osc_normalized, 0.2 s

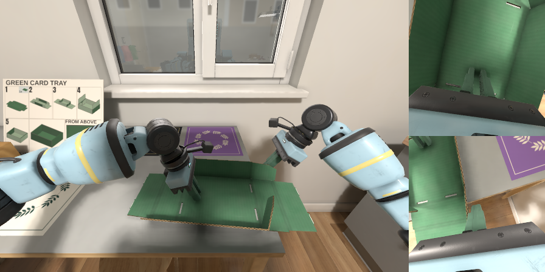R 638 -207 817, 5 49 -87, 100 -9 0, 0. L 548 23 797, -1 -35 -94, -100 6 -1, 14. Base. Head 0 31. Camera 248 0 1175, 85 0 -52, 0 -100 0

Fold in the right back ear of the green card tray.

[-0.073, -0.008, 0.019, 0.000, 0.000, 0.000, 1.00, 0.000, 0.000, 0.000, 0.000, 0.000, 0.000, 0.75, 0.000, 0.000, 0.000, 0.000, 0.000]
